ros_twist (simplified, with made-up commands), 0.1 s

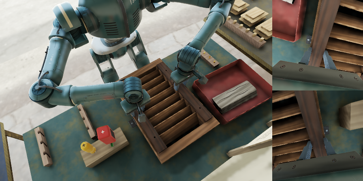R 454 -140 80, 0 0 -100, 0 -100 0, 40. L 453 101 81, 0 0 -100, 0 -100 0, 39. Base. Camera 708 -236 743, -46 19 -87, 51 86 -8

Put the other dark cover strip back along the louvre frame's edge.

right_twist: {linear: {x: 0.000, y: 0.006, z: -0.001}, angular: {x: 0.00, y: 0.00, z: 0.00}}
right_gripper: {position: 0.055}
left_twist: {linear: {x: -0.005, y: -0.005, z: 0.005}, angular: {x: 0.00, y: 0.00, z: 0.00}}
left_gripper: {position: 0.056}
cmd_vel: {linear: {x: 0.000, y: 0.000}, angular: {z: 0.00}}
